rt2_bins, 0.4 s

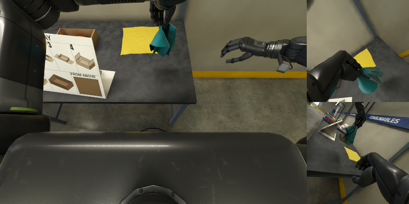R 471 -358 157, 24 44 -86, 41 76 50, 29, tips 15 25 124, 21 69 125, 4 69 125, -13 70 121, -28 72 109. L 513 -47 293, 18 2 -98, -98 -8 -18, 0, tips 15 -38 125, 21 -51 126, 3 -51 126, -13 -47 122, -28 -49 109. Base. Head 0 66. Camera 60 -3 573, 39 0 -92, 0 -100 0

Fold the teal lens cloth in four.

0 128 128 128 128 128 128 177 128 128 128 128 128 128 128 128 128 128 128 128 128 128 128 127 128 128 128 128 128 255 128 128 128 128 128 128 128 128 128 128 128 128 128 128 128 128 128 128 128 128
